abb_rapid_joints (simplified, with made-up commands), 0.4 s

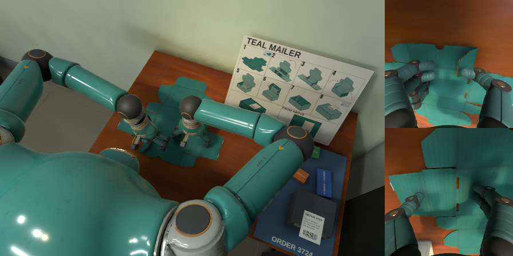R joints 84 49 -81 113 72 -78 -7, 398 -99 768, 0 1 -100, -1 100 1, 97, tips 0 -59 145, 12 55 147, -12 56 146. L joints 84 44 -81 124 69 -74 9, 328 24 790, -1 -17 -99, 1 99 -17, 42, tips 0 28 129, 12 -31 130, -12 -31 131. Torso joints 441. Base. Camera 22 -250 1644, 43 17 -89, 34 -94 -1
T_ROB_R: MoveAbsJ [83.5,49.2,-80.5,113.1,72.2,-77.7,-7.1], v10, fine, tool0;
T_ROB_R: g_MoveTo 97.1;
T_ROB_R: Set_thumb [0.0,-58.6,145.3];
T_ROB_R: Set_index [11.5,55.2,146.7];
T_ROB_R: Set_middle [-11.5,56.0,146.4];
T_ROB_L: MoveAbsJ [84.4,44.0,-80.9,123.8,68.7,-74.0,8.9], v10, fine, tool0;
T_ROB_L: g_MoveTo 42.2;
T_ROB_L: Set_thumb [0.0,28.2,129.3];
T_ROB_L: Set_index [11.5,-30.9,130.0];
T_ROB_L: Set_middle [-11.5,-31.3,130.8];
Set_torso [441.4];
Set_base [0.0,0.0,0.0];

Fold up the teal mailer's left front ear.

T_ROB_R: MoveAbsJ [83.2,48.3,-81.4,112.4,71.3,-77.9,-6.5], v20, fine, tool0;
T_ROB_R: g_MoveTo 99.6;
T_ROB_R: Set_thumb [0.0,-57.7,145.3];
T_ROB_R: Set_index [11.5,62.9,146.6];
T_ROB_R: Set_middle [-11.5,56.3,146.4];
T_ROB_L: MoveAbsJ [83.0,39.8,-83.7,119.3,65.1,-71.8,9.2], v100, fine, tool0;
T_ROB_L: g_MoveTo 44.2;
T_ROB_L: Set_thumb [0.0,30.6,129.4];
T_ROB_L: Set_index [11.5,-31.2,130.1];
T_ROB_L: Set_middle [-11.5,-31.0,130.0];
Set_base [0.0,0.2,0.0];
